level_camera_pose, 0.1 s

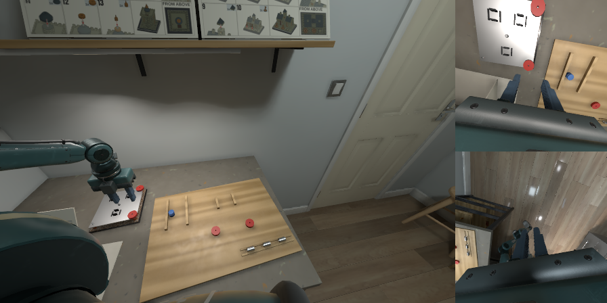R 526 310 0, 1 100 0, 65 -1 -76, 12. L -369 451 346, -1 100 0, 98 1 18, 44. Base. Camera 591, 0 58 82, 100 0 0
R631578250501600500565499424012 L408613337499600500598501518044 B500500500

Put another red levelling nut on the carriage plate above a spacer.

L415601336500600500595500532044
